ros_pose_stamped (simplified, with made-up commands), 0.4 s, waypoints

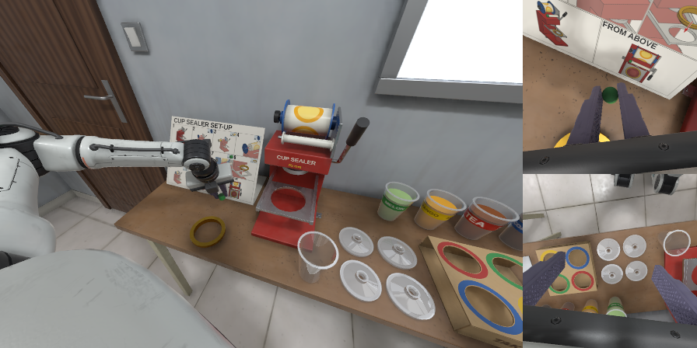R 405 -174 436, 0 0 -100, 0 100 0, 128. L 445 437 71, 37 24 -90, 73 -67 12, 23. Base. Head 34 37. Camera 142 49 519, 66 45 -60, 56 -83 0
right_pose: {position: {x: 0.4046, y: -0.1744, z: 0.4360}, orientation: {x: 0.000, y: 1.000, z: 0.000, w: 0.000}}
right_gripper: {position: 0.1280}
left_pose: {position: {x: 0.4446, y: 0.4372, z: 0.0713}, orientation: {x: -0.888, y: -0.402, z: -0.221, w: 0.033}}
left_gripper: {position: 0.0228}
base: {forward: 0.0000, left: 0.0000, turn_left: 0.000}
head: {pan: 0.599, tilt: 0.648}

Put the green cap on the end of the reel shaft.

right_pose: {position: {x: 0.4047, y: -0.1744, z: 0.4360}, orientation: {x: 0.000, y: 1.000, z: 0.000, w: 0.000}}
left_pose: {position: {x: 0.4911, y: 0.3827, z: 0.2087}, orientation: {x: -0.848, y: -0.474, z: -0.145, w: -0.188}}
left_gripper: {position: 0.0129}
